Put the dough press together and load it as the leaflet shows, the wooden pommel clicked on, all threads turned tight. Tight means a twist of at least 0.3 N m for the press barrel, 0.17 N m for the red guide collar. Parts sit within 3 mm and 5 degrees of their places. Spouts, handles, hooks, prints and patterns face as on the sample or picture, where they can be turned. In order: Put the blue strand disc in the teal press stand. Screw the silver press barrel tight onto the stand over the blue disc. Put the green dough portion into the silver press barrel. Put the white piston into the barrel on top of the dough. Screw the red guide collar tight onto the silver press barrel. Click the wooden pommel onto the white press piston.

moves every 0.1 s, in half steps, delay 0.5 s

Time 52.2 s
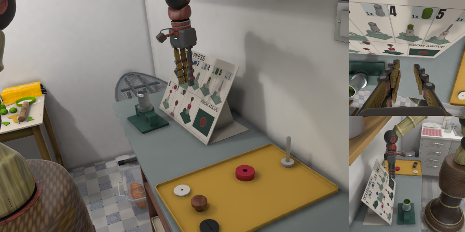C525 R508594506501600502552501415030e445476432

R558520411499508497500
R561522413502508497500
R563526414502508497500
R562528416499508497500
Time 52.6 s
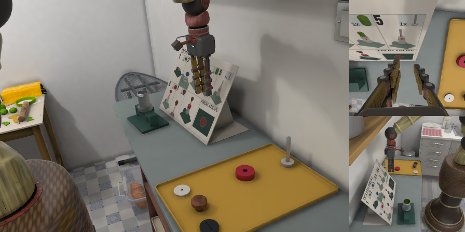C525 R520598486503600502547500412030e449474423

R562530419498508499500
R566532421498508499500
R573526428499506497500
R582518436499504497500
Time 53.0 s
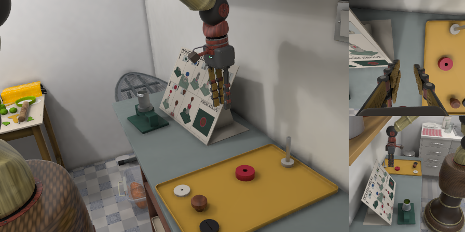C525 R533603467505600503542501409030e456476415

R588506449498504499500
R588500464
R570498481
R546498492
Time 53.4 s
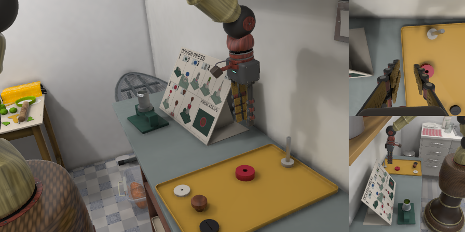C525 R549611449506600503536501407030e466482410

R519496496
hold
R497496498501500498500
hold
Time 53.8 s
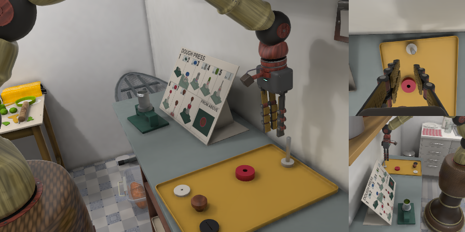C525 R566613441505600502535500406030e477491407

hold
R502504501
R503514502
R502528501
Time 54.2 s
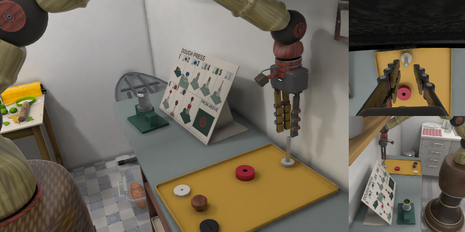C525 R570613441506600502535500406030e478492407

R502538501
R500538500
R499532497501500498500
R499520497
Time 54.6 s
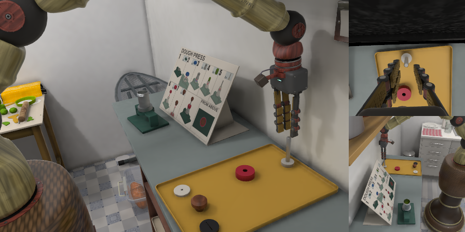C525 R571614441506600502535500406030e479494408

R498512496501500498470
R497506498
R497502498
hold
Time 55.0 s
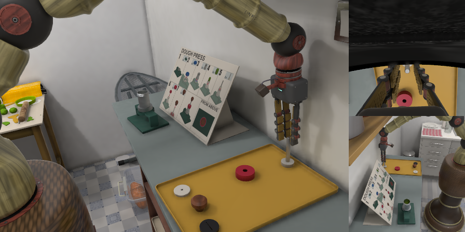C525 R571622442506600502535500406030e482498409

hold
hold
hold
R499496497
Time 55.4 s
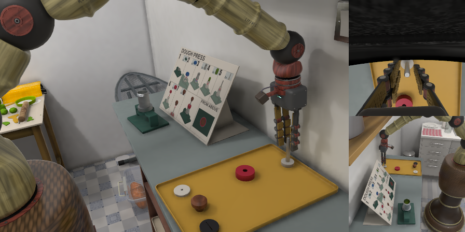C525 R571626442507600503535500406028e482499409

hold
hold
hold
R493482500
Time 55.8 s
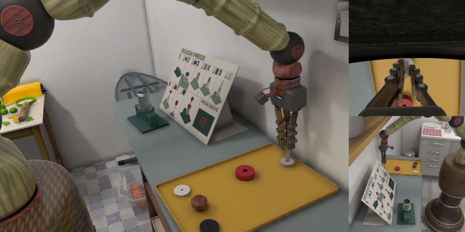C525 R571626442507600503535500406010e482499409

R485466505
R462454518
R439454532499496502500
R421460542499488502500
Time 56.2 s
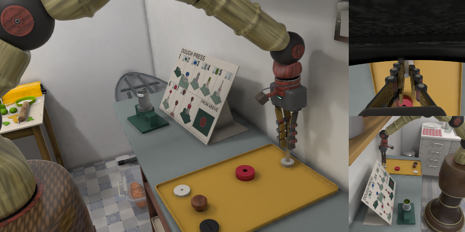C525 R571626442507600503535500406009e482499409

R413466546500480500500
R411464545502470501500
R414456544501464503500
R417452544501458503500
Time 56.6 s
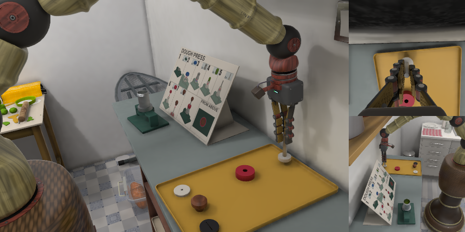C525 R566619444507600503535500406009e476492410

R420452546499452502500
R422450550499450502500
R424450555498450503500
R426454562498450503500
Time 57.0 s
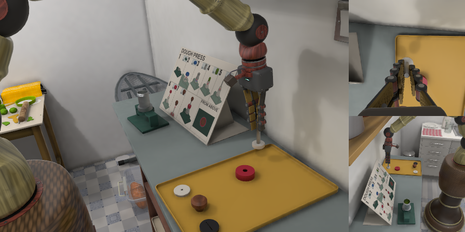C525 R548612455507600504551500414009e463481413

R432460568499450502500
R440470578499450502500
R449476586498450503500
R457486592498450503500
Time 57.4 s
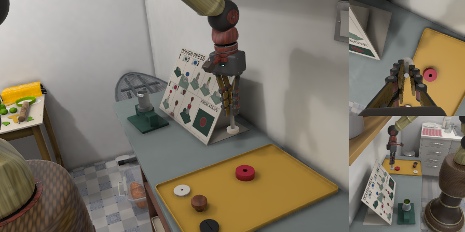C525 R528601467504600505580499440009e452473415

R462494595499450502500
R461496594500450500500
R456496590500450500500
R444492583500450500500
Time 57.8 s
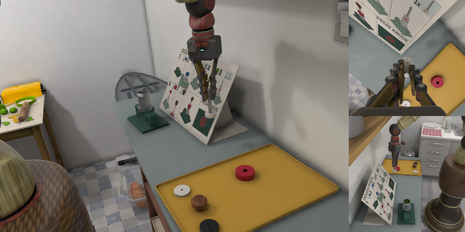C525 R515594484501600504596500473009e446471421

R434490576498450499500
R423482567498452499500
R417478558500452500500
R412476551500452500500
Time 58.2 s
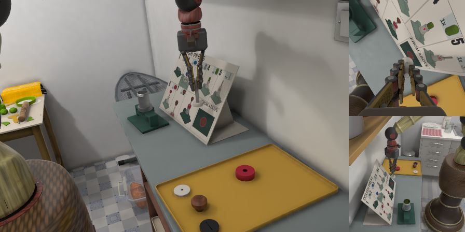C525 R507594505499600502599500511009e444476433

R409478546500454500500
R407478544500462500500
R408480543500470500500
R412486543502478501500
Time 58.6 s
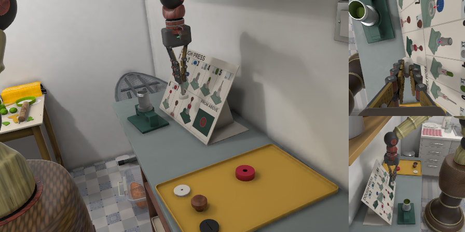C525 R494592519500600500591500542009e438478440

R419492540501486503500
R439502527501492503500
R463510517
R485506505
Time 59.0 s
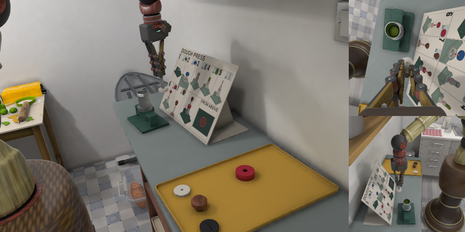C525 R474588530501600500573500568009e428476444

hold
hold
R498496496
hold
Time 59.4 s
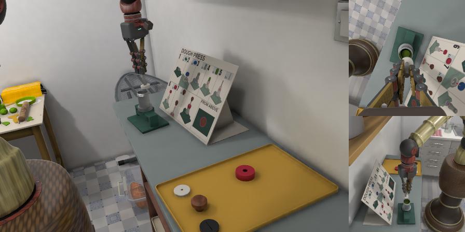C525 R459588538500600499566500575009e423477447

hold
R498500499506500506500
R498506499510500511500
R500510496
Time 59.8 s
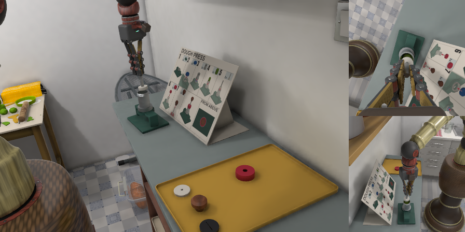C525 R458589538499600500566500575009e423477447

R500514496503500502500
R497518498
R497520498
R499518497
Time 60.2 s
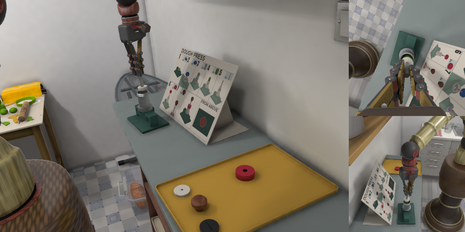C525 R458590539496600503566501575009e424477447

R499514497500500500518
R499508497
hold
hold
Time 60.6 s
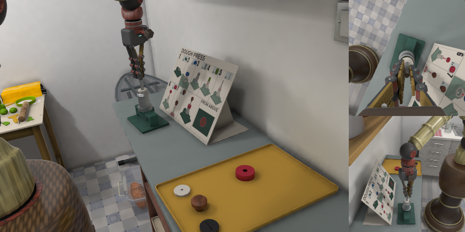C525 R458594538494600504566500575009e425478447

hold
hold
hold
hold
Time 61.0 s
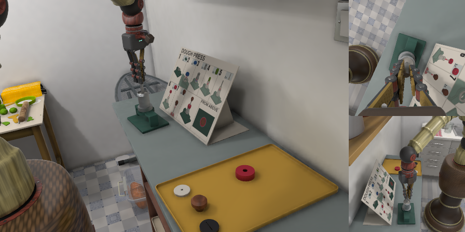C525 R458597539494600504566501575012e425480448

R499480497
R499462494
R500444493
R505442484500500500540
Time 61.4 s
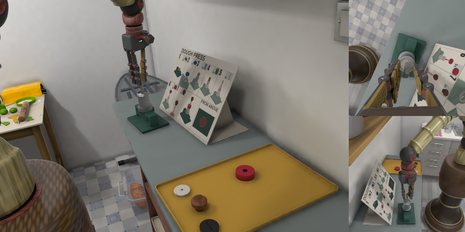C525 R458598539494600504566500575027e425480448

R526460464500500500540
R544488440500500500540
R556512424500502500540
R560520418500502500540
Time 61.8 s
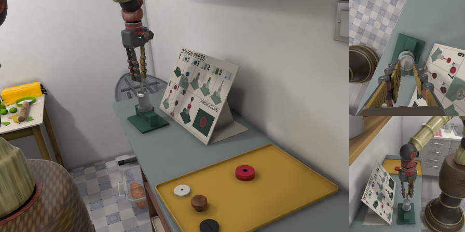C525 R458591538494600504566500575027e424477446

R560526415498502499540
R560526415497504498534
R560528415497506498500
R562530416498506496500
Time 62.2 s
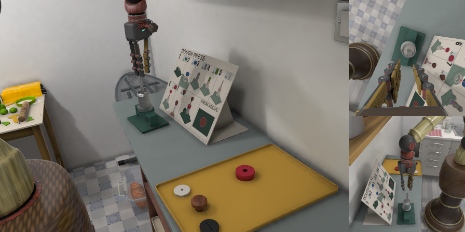C525 R467588527495600505567500574031e427472439

R562530416
R560530415497504498500
R561530418497506498500
R561530418498506496500
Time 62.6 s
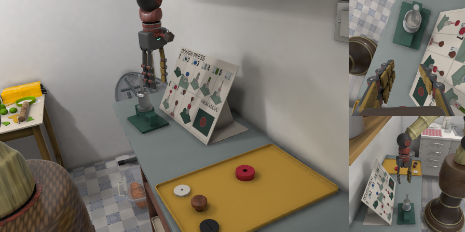C525 R482595507495600504569501572068e432471431

R559530417498506496500
R559530417498506496500
R562530416
R562532416497504498500
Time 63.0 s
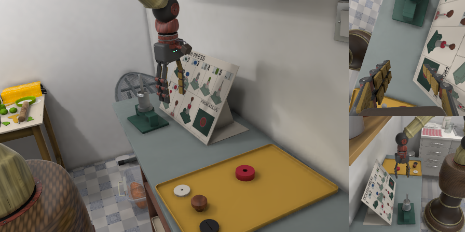C525 R493602492496600503571501570072e438471425

R561532418497506498500
R559532417498506496500
R559532417498506496500
R559534417
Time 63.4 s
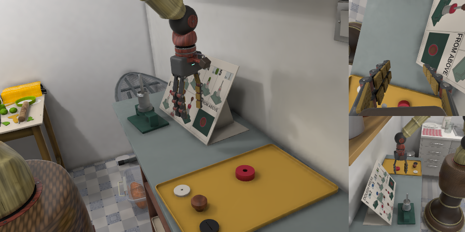C525 R508610472498600502574500567072e446473420

R559534419498504499500
R559536419498504499500
R557540423499504497500
R549542432
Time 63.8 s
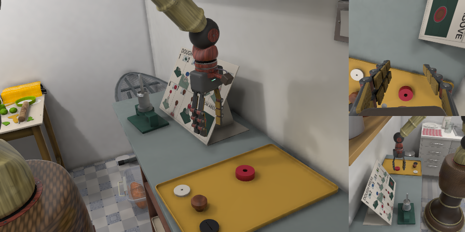C525 R520617456499600501577500564072e454476414

R533538452
R517530473
R505516489
hold
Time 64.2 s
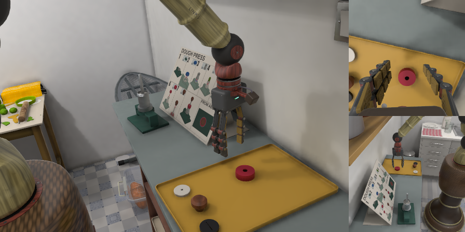C525 R533626440499600501578500562072e464482408

Re515502510
hold
hold
R501504498
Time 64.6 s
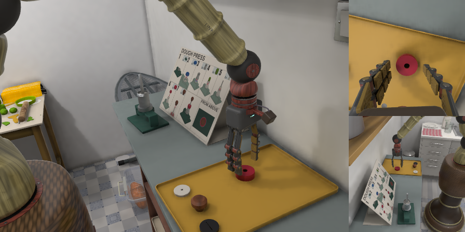C525 R538633433500600501579500562072e469487406

R498512499
R498520499
R500524500
R499522497
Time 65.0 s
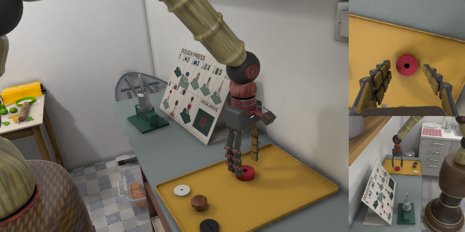C525 R538633433500600500579500562071e470486406

R499514497500500500473
R499504497
R497500498
hold
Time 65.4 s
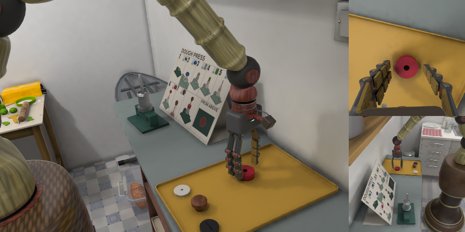C525 R538637433500600500579500562071e472489407

hold
hold
hold
hold
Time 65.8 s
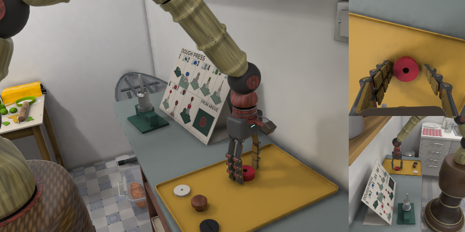C525 R538640433500600500579500562064e473491407

hold
R497480501
R490462508
R475442527500498500500
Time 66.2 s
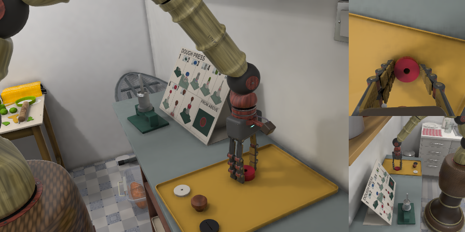C525 R538640433500600500579500562054e473491407

R459436545500494500500
R448436562500484500500
R441444569501474503500
R437448571501464503500
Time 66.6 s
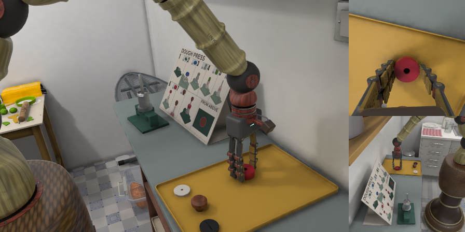C525 R537635435500600500578500562054e471488407

R438450574502456501500
R436452573502450501500
R438452574502446501500
R435452575501446503500
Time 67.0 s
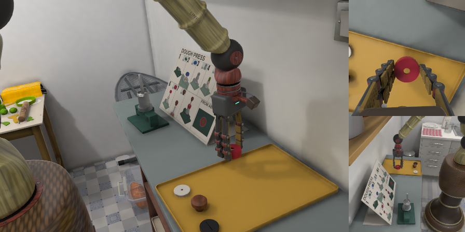C525 R527624446500600500571500570054e460480411

R435454575499446502500
R435456575500446500500
R436456577502446501500
R435456575502446501500
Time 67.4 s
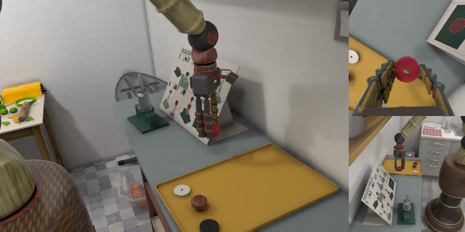C525 R512613465500600500537500593054e450473416

R437456576502446501500
R437456576501446503500
R437456576501448503500
R436458577502448501500
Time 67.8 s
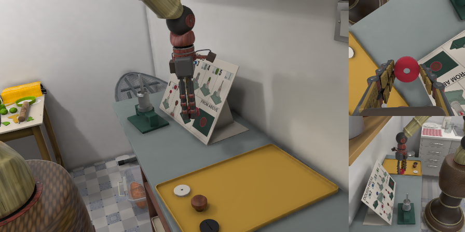C525 R500605480500600499503501600054e440470421

R434458576502446501500
R434458576502446501500
R437462578502448501500
R441468581502454501500
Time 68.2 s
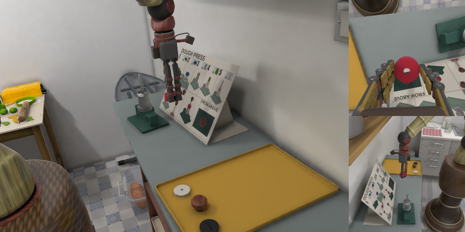C525 R486596497500600499463501593054e433468427

R443470585502462501500
R447476585502472501500
R452484581502482501500
R465498561502492501500
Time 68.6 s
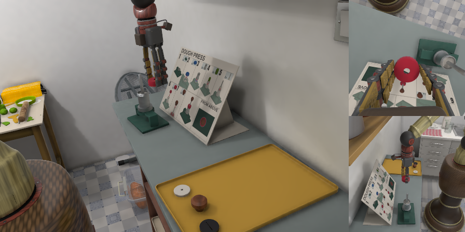C525 R472588514500600499430500571054e427468433

R478504538
R490502512
R497498501
hold
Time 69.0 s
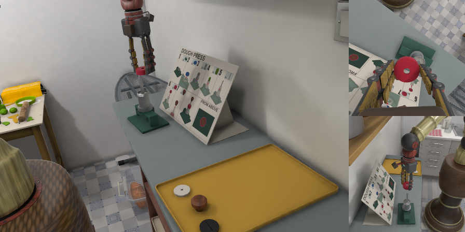C525 R461584533500600499416500554054e423473443

R498496496500498500500
hold
hold
R499508497
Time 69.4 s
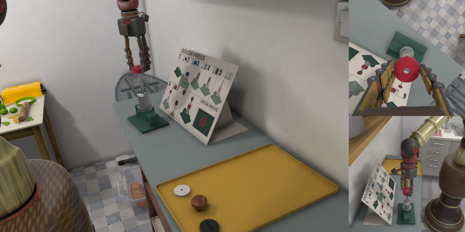C525 R458585539499600500415500553054e423476446

R500518496
R499526494
R498524496
R498522496
